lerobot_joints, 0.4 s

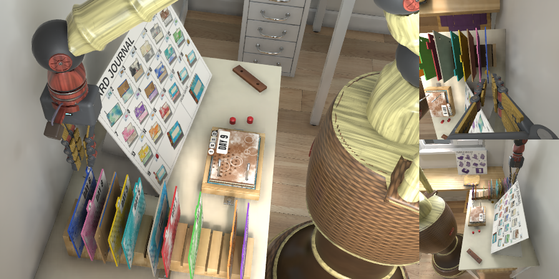R joints -39 32 15 74 1 59 111, 570 435 1007, -2 0 -100, 95 30 -2, 13. Torso joints 224. Camera 99 953 1876, 24 -59 -77, -90 -43 5
{"j1.pos": -38.5, "j2.pos": 32.5, "j3.pos": 14.6, "j4.pos": 73.7, "j5.pos": 0.8, "j6.pos": 59.5, "j7.pos": 110.6, "grip.pos": 10, "t1.pos": 224.1}

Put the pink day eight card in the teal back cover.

{"j1.pos": -35.2, "j2.pos": 29.4, "j3.pos": 16.6, "j4.pos": 77.8, "j5.pos": 11.4, "j6.pos": 57.2, "j7.pos": 101.8, "grip.pos": 10, "t1.pos": 224.1}
